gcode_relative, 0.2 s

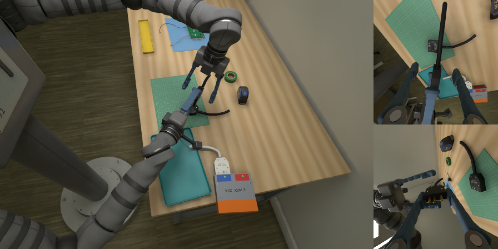R 585 128 976, 43 89 -14, -19 -6 -98, 54. L 606 163 974, -20 -9 -98, 88 -45 -14, 95. Camera 536 -323 1561, 4 51 -86, 100 0 4

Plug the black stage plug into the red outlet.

T1 G91 G1 X0.0 Y0.0 Z0.0 A0.0 B0.0 C0.0 S44.0
T2 G91 G1 X0.0 Y0.0 Z0.0 A-0.1 B0.0 C-0.2 S54.9
